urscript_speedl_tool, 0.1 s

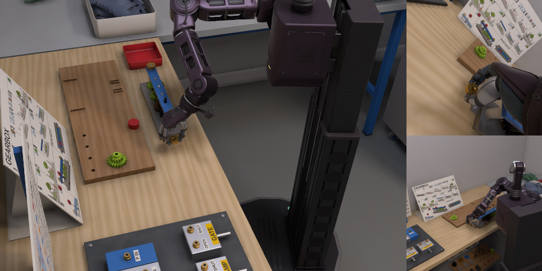R -61 1086 1255, 0 100 1, -95 0 -30, 22, tips 13 21 104, 20 56 105, 5 56 105, -8 36 47, -18 35 43. Base. Camera 1131, 2 65 76, 100 -3 0

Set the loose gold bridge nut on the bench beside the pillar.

speedl(in_tool([-0.003, 0.005, 0.060, 0.00, 0.00, 0.00]), a=5)
rq_move(232)
set_thumb([0.000, 0.000, 0.000])
set_index([0.000, 0.000, 0.000])
set_middle([0.000, 0.000, 0.000])
set_ring([0.000, 0.000, 0.000])
set_little([0.000, 0.000, 0.000])
set_base([0.000, 0.000, 0.00])
